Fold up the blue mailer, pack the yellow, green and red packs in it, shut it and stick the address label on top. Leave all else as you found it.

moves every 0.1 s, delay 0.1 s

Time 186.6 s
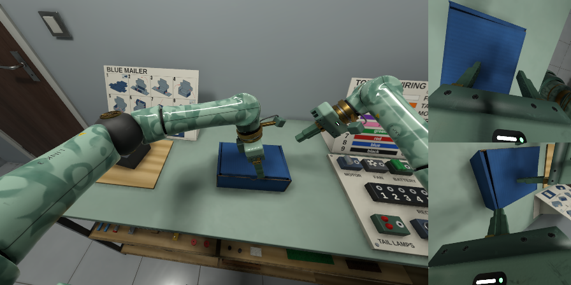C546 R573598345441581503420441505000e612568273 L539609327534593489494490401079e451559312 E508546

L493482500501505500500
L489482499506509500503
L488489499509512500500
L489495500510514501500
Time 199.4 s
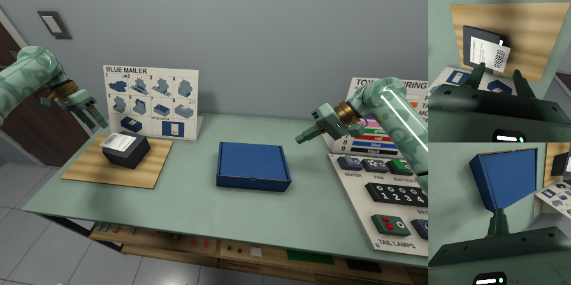C546 R572598343441581505420441507000e612571270 L397597362526596492408528528061e389548294 E508546

L508523497
L509524497
L508523497500501500500
L508519497
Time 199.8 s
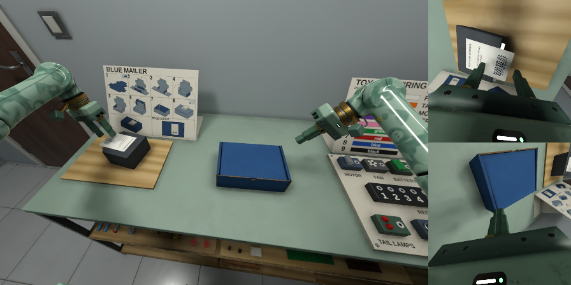C546 R572598343441581505420441507000e612571270 L401607360526596491408528528061e388552292 E508546

L507509497
L507499497
L506493498
L505489498
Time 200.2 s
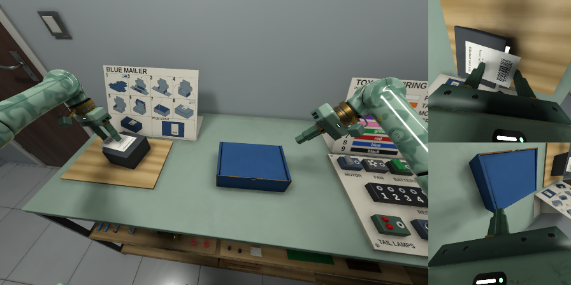C546 R572598343441581505420441507000e612571270 L404610359526596491408527528062e388554291 E508546

L507488498
L507488497
L503493498
hold
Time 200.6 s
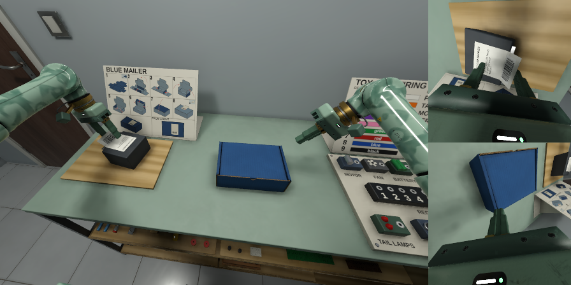C546 R572598343441581505420441507000e612571270 L406606359526596491408527528061e386552291 E508546

R500500500 L500499500
L500499500500500500495
hold
L500499499500500500495
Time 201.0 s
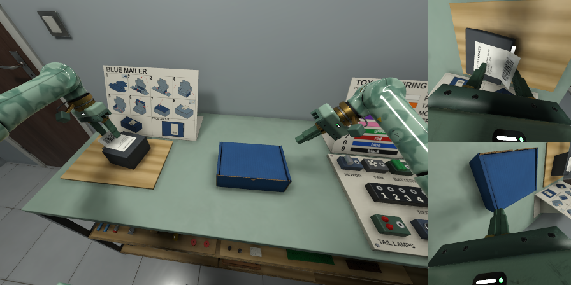C546 R572598343441581505420441507000e612571270 L406606359526596491408527528056e386552291 E508546

hold
L500499499500500500495
hold
L500500500500500500495
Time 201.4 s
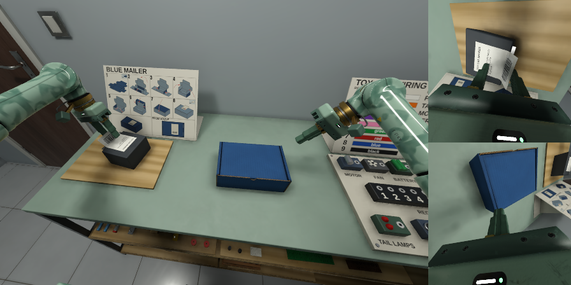C546 R572598343441581505420441507000e612571270 L406606359526596491408527528046e386552291 E508546

hold
L500499499500500500495
L500499499
L500499500500500500495
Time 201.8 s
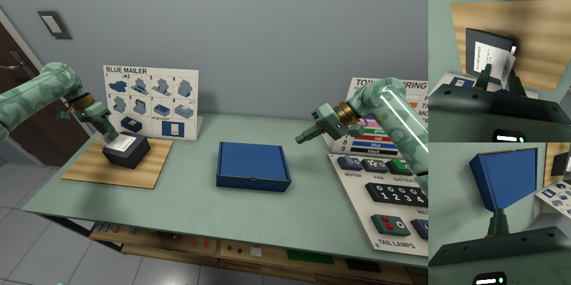C546 R572598343441581505420441507000e612571270 L406606359526596491408527528036e387552291 E508546

L500500500
L500500499500500500495
hold
R500499499 L500499499500500500495
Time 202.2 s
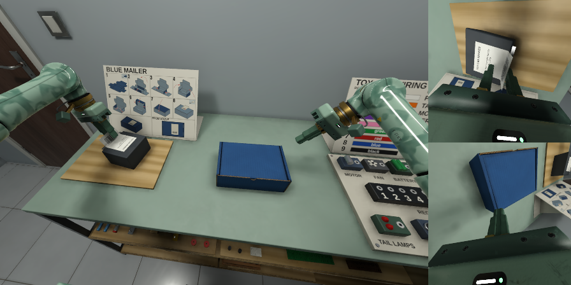C546 R572598343441581505420441507000e612571270 L406606359526596491408528528026e387552291 E508546

hold
L500499500500500500495
hold
L500499500500500500495
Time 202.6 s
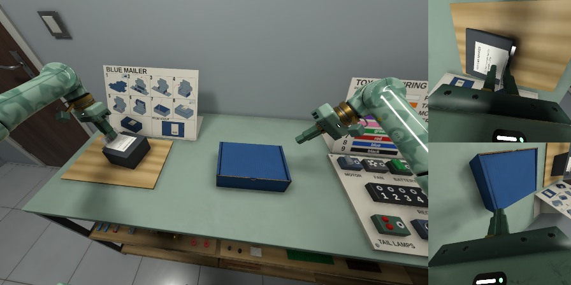C546 R572598343441581505420441507000e612571270 L406606359526596491408528528016e387552291 E508546

hold
L500500499501500500497
hold
L500500499500500500497
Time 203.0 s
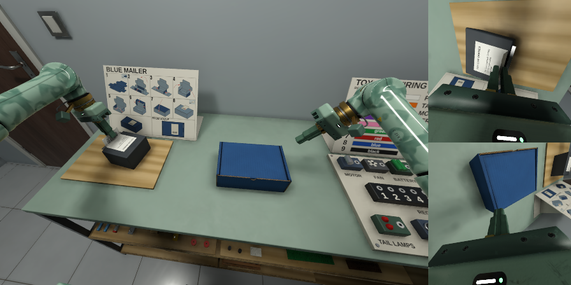C546 R572598343441581505420441507000e612571270 L406606359526596492408527528007e386552291 E508546

hold
hold
L500499499
hold
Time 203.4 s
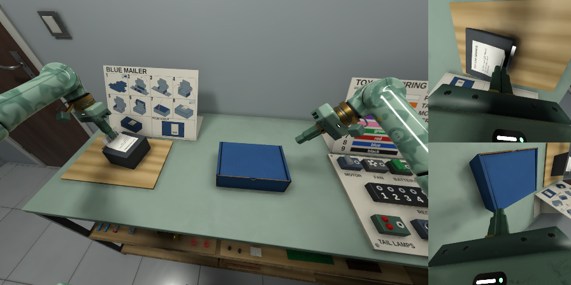C546 R572598343441581505420441507000e612571270 L406606359526596491408527528000e386552291 E508546

hold
hold
hold
hold
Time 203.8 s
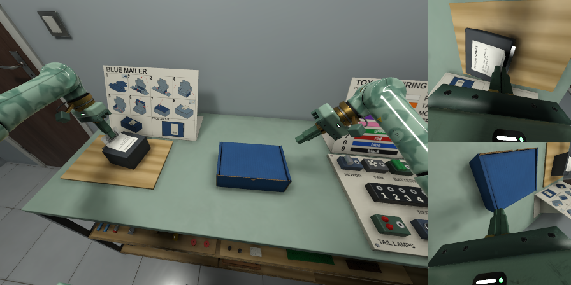C546 R572598343441581505420441507000e612571270 L406606359526596491408527528000e386552291 E508546

hold
L500499500
hold
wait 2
L503490499
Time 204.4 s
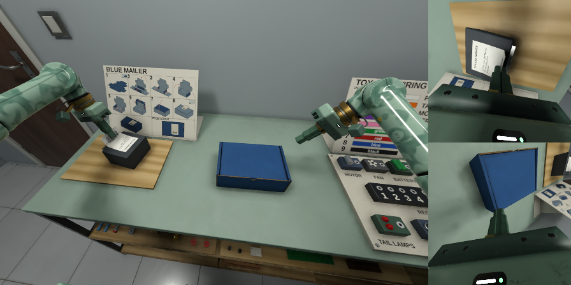C546 R572598343441581505420441507000e612571270 L406606359526596491408527528000e387552291 E508546

L505479498
L506472498
L506470498500499499500
L505465499500493498500
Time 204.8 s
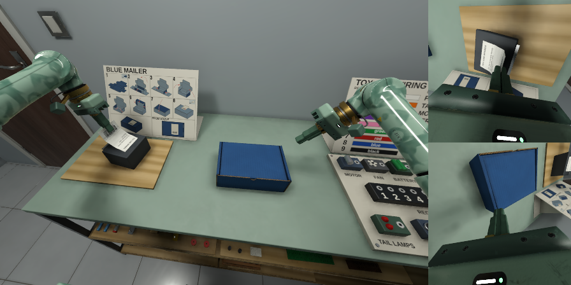C546 R572598343441581505420441507000e612571270 L408596359526596492408527528000e386549291 E508546

L506462500501487498500
L517469498502483497500e491486492
L530480496502482496500
L542491495502482496500
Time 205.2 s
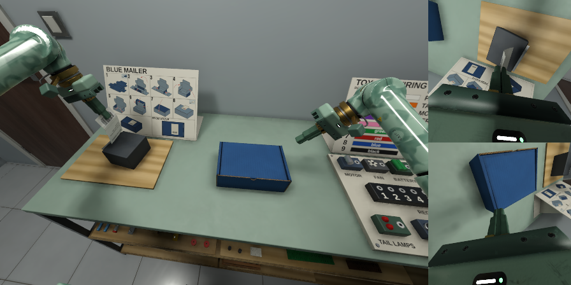C546 R572597342441581505420441507000e612571270 L416581358531595501405531506000e382543287 E508546

L550498494502482497500
L554501493502482497500
L554502493503481496500
L554502492503481496500
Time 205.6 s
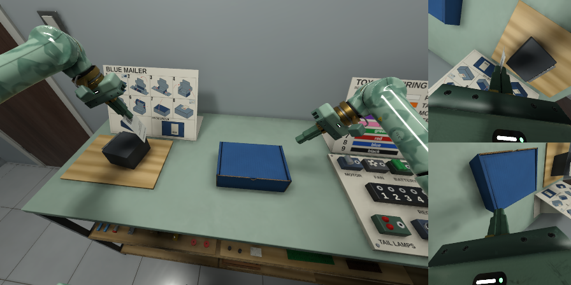C546 R572597342441581505420441507000e612571270 L436581355533594512408534483000e382543287 E508546

L554502492502482496500e509498510
L554501493502482496500
L553501493503482496500
L553501492503482496500
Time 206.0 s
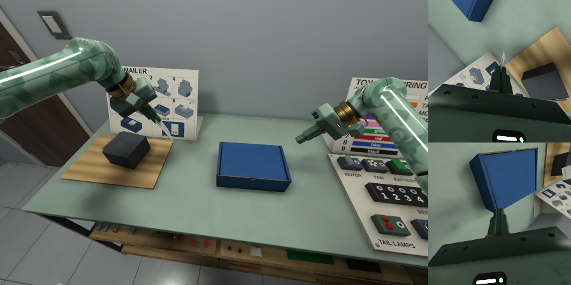C546 R572598343441581505420441507000e612571270 L459582352532591525418540459000e386543291 E508546

L553501493502482496500
L552501493502482496500
L552501492503482496500
L552501492503482496500
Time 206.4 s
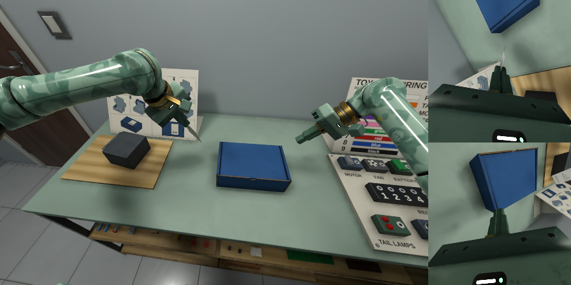C546 R572598343441581505420441507000e612571270 L483583349528589537434546440000e397542301 E508546

L552500492502481496500
L551501493502481497500
L551501493502482497500
L551501492502482496500
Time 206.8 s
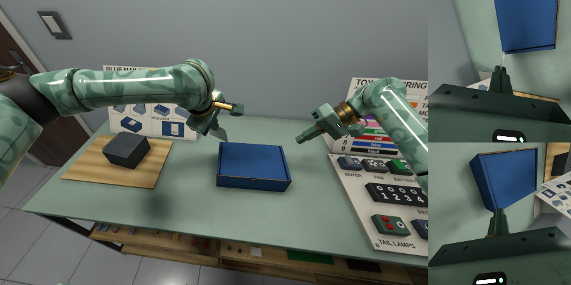C546 R572598343441581505420441507000e612571270 L508584346519586548458551425000e425538313 E508546

L551500492503481496500
L550501492503481496500
L547501492502483497500
L538500493501486497500
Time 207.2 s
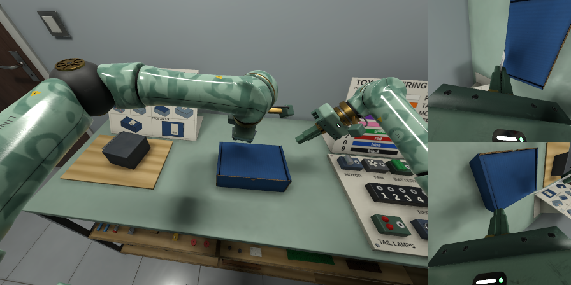C546 R572598343441581505420441507000e612571270 L528584343510583554480555419000e446535314 E508546

L528500495501490498500
L514499497501495499500
hold
hold
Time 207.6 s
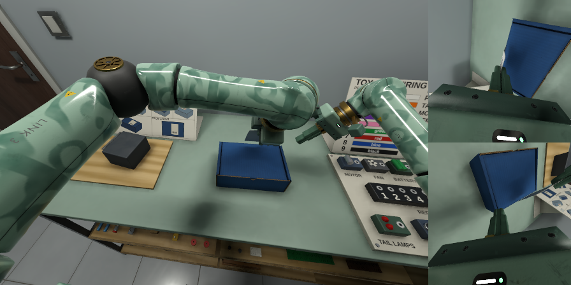C546 R572598343441581505420441507000e612571270 L538585341505582557492557418000e463533311 E508546

L499500500
hold
hold
L499509498
R498500500 L499519496
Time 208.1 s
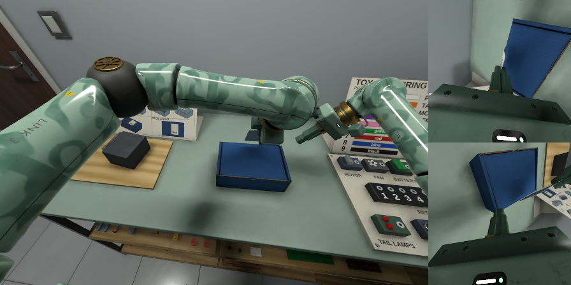C546 R572598343441581505420441507000e612571270 L538585341505582556492557418000e463534311 E508546

R489502501 L499523489
R477505501 L498523482
R463508502 L497524481e503507500
R452512504 L498525484500499500500
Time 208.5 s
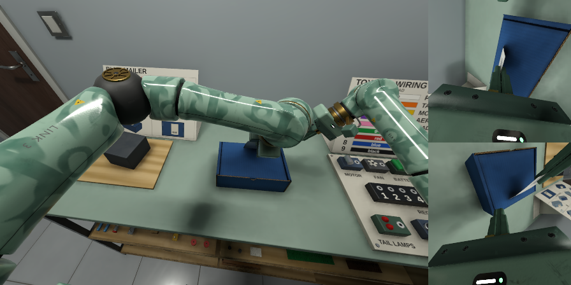C546 R567599343441581505420441507000e610572271 L538594337505582557492557418000e463538311 E508546

R450515504 L499524489
R454517503 L499521493
R469519502 L500512495
R485521501 L500503498
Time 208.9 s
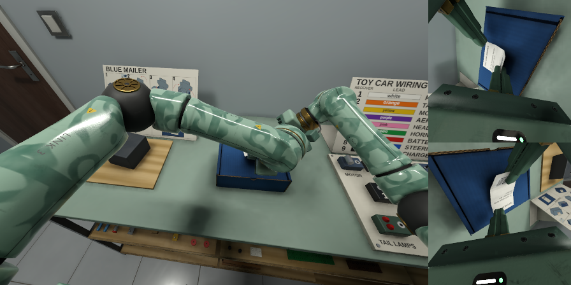C546 R546605345441581505419441507000e601578275 L537604332505582557493557418000e464542311 E508546

R495515500
R499508499
R500505499
R500505499
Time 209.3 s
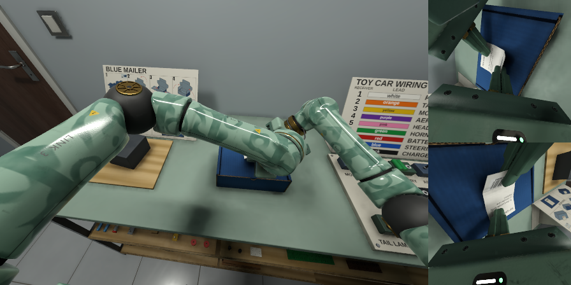C546 R542612345441581505420441507000e598581275 L537605331505582557492557418000e464543311 E508546

hold
hold
L500499498500500500526
L500498495
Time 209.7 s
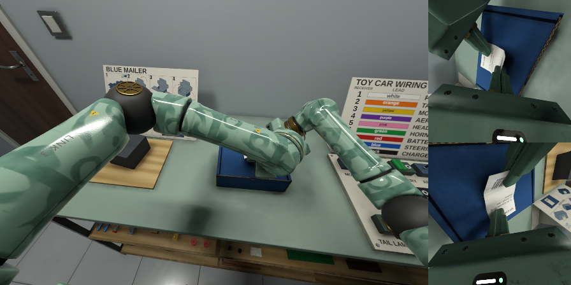C546 R542612345441580505420441506000e598582275 L537605331505582557493557418000e464543311 E508546

R500504500 L499495488
L498491485500500500495
L497485485
L495481489499500499495
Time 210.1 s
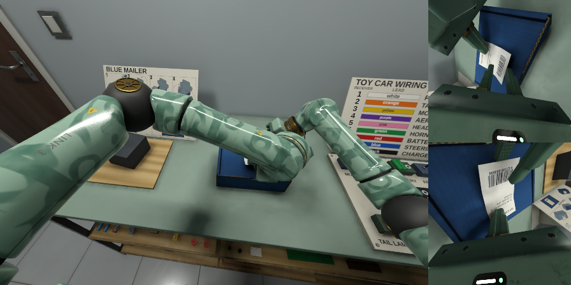C546 R542612345441580505420440506000e598582275 L537603327505582557493557418021e465541311 E508546

L494482503496501497500
L494488516493502496495
L495498522490503493500
L498506523488504491497
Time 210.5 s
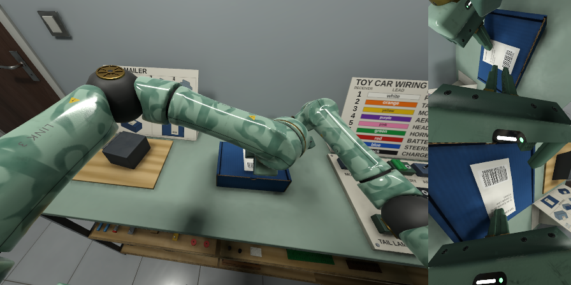C546 R542612345441580505420441506000e598582275 L534596328509585552493553415011e459537313 E508546

L499510524487505490500
L499510524487505490500
L498510524488504489500
L498510523488504489497
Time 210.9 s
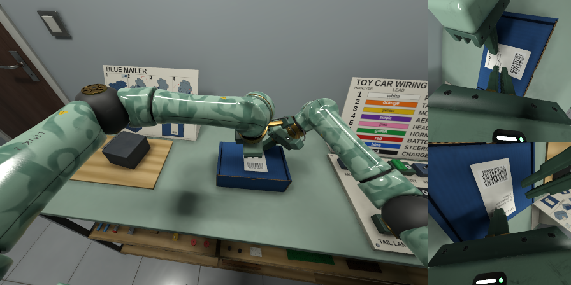C546 R542612345441580505420441506000e598582275 L534600339526591531494534406006e446549314 E508546

L499511521487505490500
L501512520488505491500
L502515516493502494500
L503517510498500497500
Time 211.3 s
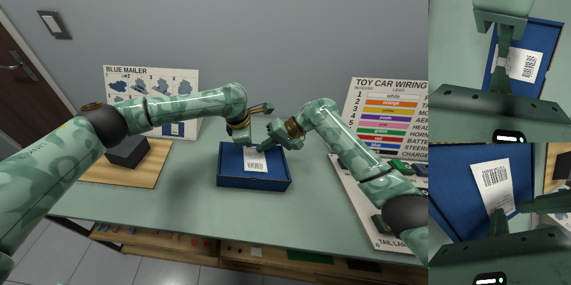C546 R542612345441580505420441506000e598582275 L534605347540591513491518402000e444556313 E508546

L503513504
L501508501
L500506500
L500506500
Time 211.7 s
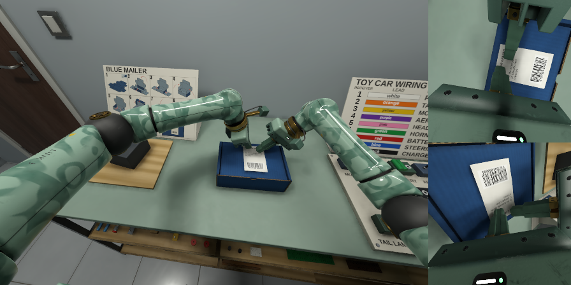C546 R542612345441580505420441506000e598582275 L535611350542590512491517402000e446560312 E508546

L500504500
hold
hold
L499504493
L499504486
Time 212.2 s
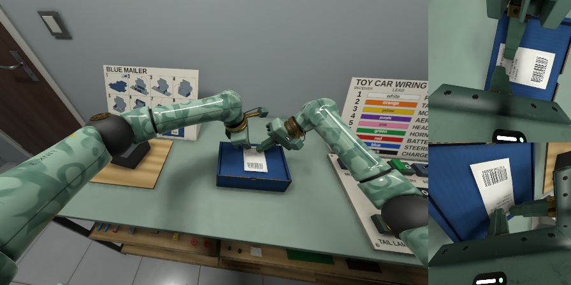C546 R542612345441580505420441506000e598582275 L535611350542590512491517402000e445560312 E508546

L499505480
L499505478
L499505477
L499505477
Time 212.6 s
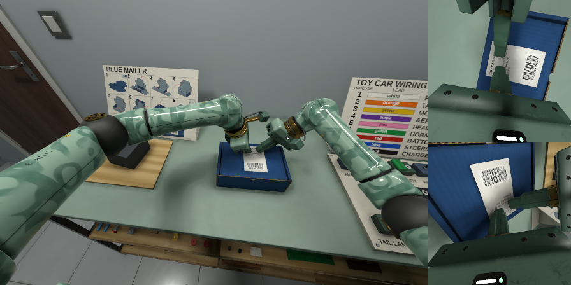C546 R542612345441580505420441507000e598582275 L534611344542590514492519402000e442561312 E508546

L499505476
L498505477
L498504478
L499504478
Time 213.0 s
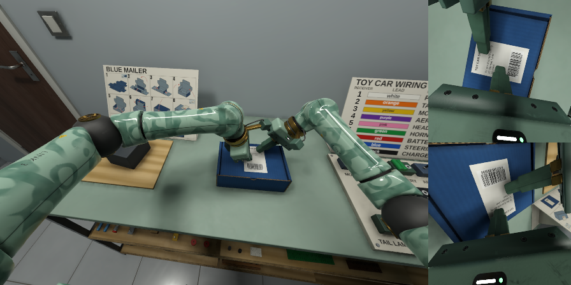C546 R542612345441580505420441506000e598582275 L533611336542590514492519402000e439561312 E508546

L499504479
L499504481
L499503487
hold
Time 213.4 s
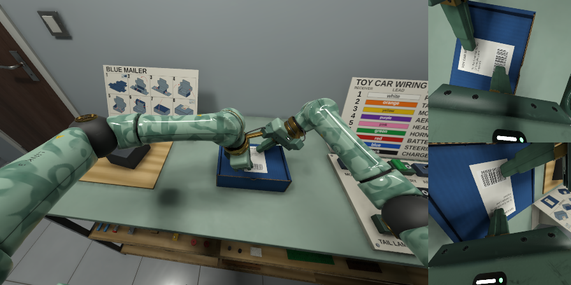C546 R542612345441580505420441506000e598582275 L532612328542590513492518402000e437561312 E508546

hold
hold
R503494500 L497492498
R508482499499501500511 L493481498499501500511
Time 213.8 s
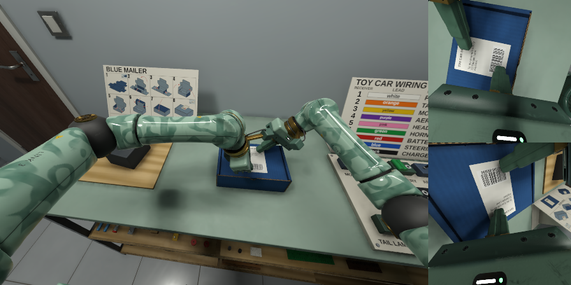C546 R542612345441580505420441506000e598582275 L532612327542590513492518402000e437561312 E508546

R516468497500500500500 L484468499
R525462493500500500528 L474462498499500500528
R534466491 L465466497
R541472489500499500527 L458473497500500501527
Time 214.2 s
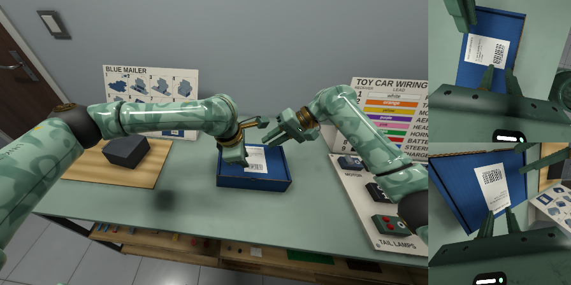C546 R549601344441581505420441507039e604576275 L525599326543590512491517402040e429554312 E508546

R544476488 L455476496
R543477488500500500513 L456477496500500501513
R535481490 L464482496
R525487493 L475488497
